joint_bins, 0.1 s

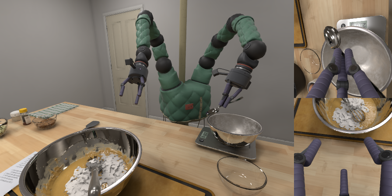R joints 30 -21 47 98 76 -13 66, 496 -501 1135, 62 -39 -68, -23 -92 32, 80. L joints -21 40 20 69 13 48 74, 590 -134 1086, 0 -51 -86, -89 39 -24, 8. Torso joints 301. Camera 1083 -587 1311, -93 23 -29, 26 96 -5

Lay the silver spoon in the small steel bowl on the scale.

128 128 128 128 128 128 128 199 128 133 126 123 114 130 141 1 128
